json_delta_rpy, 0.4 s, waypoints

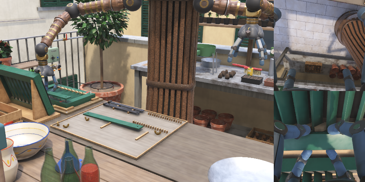R 504 -699 94, 0 2 -100, 86 51 1, 60, tips 0 -40 178, 39 -2 177, -2 40 178, -41 2 177. L 396 549 404, 0 0 -100, 63 -77 0, 195, tips 0 110 179, 110 0 179, 0 -110 179, -110 0 179. Base. Camera 2086 582 728, -89 -35 -31, -37 93 1

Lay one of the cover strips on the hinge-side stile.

{"right": {"position": {"x": 0.1, "y": 1.2, "z": -4.7}, "rotation": {"roll": 0.2, "pitch": -0.1, "yaw": 0.0}, "grip": 0.23, "thumb": {"thumb_x": 0.0, "thumb_y": 10.3, "thumb_z": -3.9}, "index": {"index_x": -13.1, "index_y": 10.8, "index_z": -5.8}, "middle": {"middle_x": 10.4, "middle_y": -14.2, "middle_z": -6.0}, "ring": {"ring_x": 13.0, "ring_y": -11.0, "ring_z": -5.0}}, "left": {"position": {"x": -0.4, "y": 0.0, "z": 0.1}, "rotation": {"roll": -0.1, "pitch": 0.0, "yaw": 0.0}}, "base": {"forward": 0.1, "left": 0.0, "turn_left": 0.0}}
